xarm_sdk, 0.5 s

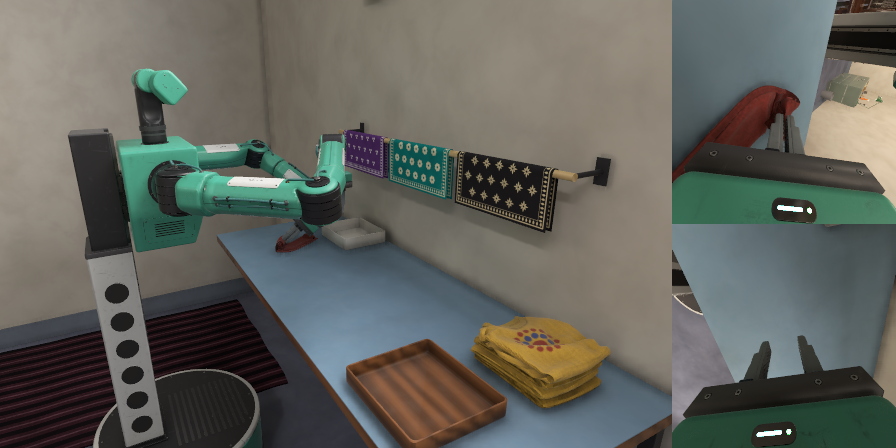R 544 -228 233, 1 1 -100, 100 1 1, 40. L 490 98 45, -76 16 -63, -61 14 78, 4. Base. Camera -67 -1464 637, 42 85 -31, 89 -45 -3
right.set_servo_cartesian([544.2, -227.9, 233.4, 179.6, -0.7, 90.4])
right.set_gripper_position(310)
left.set_servo_cartesian([489.7, 98.4, 44.5, 128.7, -0.3, -102.2])
left.set_gripper_position(30)
base.move(0.0, 0.0, 0.0)

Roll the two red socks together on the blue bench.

right.set_servo_cartesian([544.4, -227.7, 233.3, 179.7, -0.7, 90.4])
left.set_servo_cartesian([495.7, 99.2, 31.7, 125.8, -0.1, -97.6])
left.set_gripper_position(49)
base.move(0.1, -0.2, 0.0)
